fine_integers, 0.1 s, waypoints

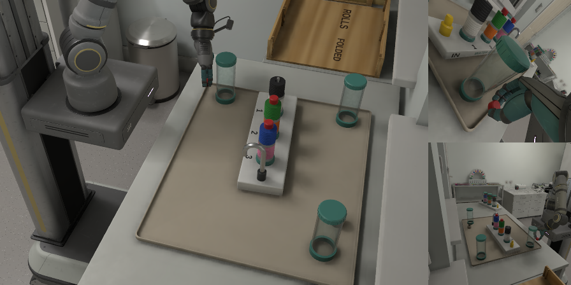R 328 177 57, 0 0 -100, 27 -96 0, 15, tips 13 25 105, 20 52 105, 5 53 106. Base. Camera 680 -951 969, -20 68 -70, 96 28 0
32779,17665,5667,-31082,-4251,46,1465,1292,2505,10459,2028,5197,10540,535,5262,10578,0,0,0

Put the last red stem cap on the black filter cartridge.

33158,10719,17736,-28851,-12322,21,0,1493,4555,9710,1845,4246,10190,442,4211,10127,7,17,0
